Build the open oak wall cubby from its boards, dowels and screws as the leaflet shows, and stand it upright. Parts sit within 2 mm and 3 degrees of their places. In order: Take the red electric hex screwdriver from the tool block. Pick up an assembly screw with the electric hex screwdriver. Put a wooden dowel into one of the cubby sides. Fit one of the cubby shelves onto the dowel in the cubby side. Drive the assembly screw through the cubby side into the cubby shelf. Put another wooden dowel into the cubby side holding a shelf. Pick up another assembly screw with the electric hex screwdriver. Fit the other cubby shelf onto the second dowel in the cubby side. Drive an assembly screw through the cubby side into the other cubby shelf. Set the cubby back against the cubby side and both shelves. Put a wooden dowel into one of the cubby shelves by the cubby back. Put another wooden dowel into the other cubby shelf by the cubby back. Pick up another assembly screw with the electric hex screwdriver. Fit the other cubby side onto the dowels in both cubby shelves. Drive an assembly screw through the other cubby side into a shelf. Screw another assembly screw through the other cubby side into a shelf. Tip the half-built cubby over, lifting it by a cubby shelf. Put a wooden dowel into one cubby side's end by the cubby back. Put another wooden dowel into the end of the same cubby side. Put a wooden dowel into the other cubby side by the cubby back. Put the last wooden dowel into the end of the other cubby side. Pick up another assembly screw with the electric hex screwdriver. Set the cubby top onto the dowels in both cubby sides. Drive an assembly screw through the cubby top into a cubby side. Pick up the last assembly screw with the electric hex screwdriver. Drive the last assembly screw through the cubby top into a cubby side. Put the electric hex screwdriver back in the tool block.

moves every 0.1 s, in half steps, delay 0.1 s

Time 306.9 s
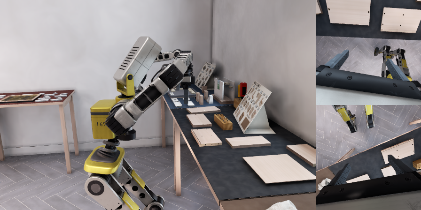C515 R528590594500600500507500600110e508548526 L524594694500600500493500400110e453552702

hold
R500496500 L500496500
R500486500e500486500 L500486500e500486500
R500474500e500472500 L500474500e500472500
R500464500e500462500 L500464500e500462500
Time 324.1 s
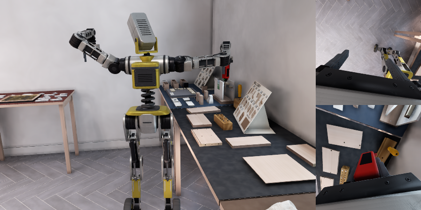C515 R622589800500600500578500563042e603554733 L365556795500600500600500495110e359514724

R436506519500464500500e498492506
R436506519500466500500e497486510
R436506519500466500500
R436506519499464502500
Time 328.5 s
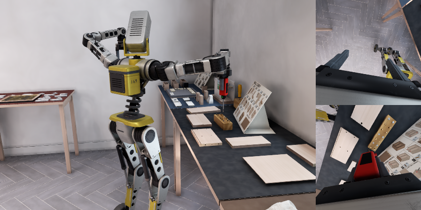C515 R594595681500600498562501578042e571547614 L422556801500600500573500432110e372514751

hold
hold
R506506508
R517514517
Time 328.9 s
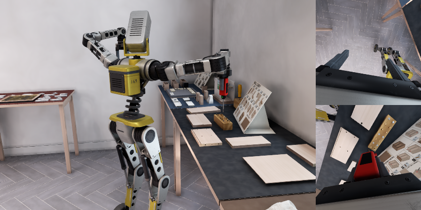C515 R595596681500600498562501578042e571547614 L422556801500600500573500432110e372514751

R529524528
R535532536
R537534534
R532530530501502498500
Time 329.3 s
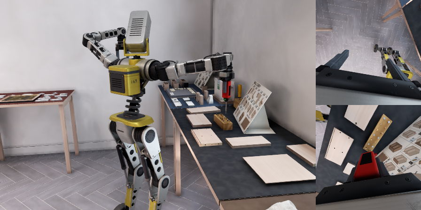C515 R601602688500600498562502578042e573547621 L422556801500600500573500432110e372514751

R518526518
R506520508
R502510501
hold
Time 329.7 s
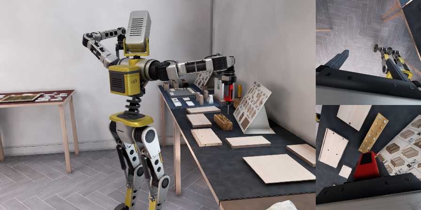C515 R605608691500600499563501578042e575548626 L422556801500600500573500432110e372514751

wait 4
R499496502
hold
hold
hold
R500506500
R500512500
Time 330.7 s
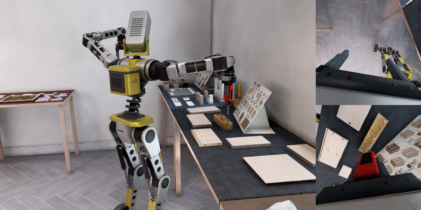C515 R605608691500600499563501578042e575548626 L422556801500600500573500432110e372514751

R500516497
R500514497
R500512500
R500510500
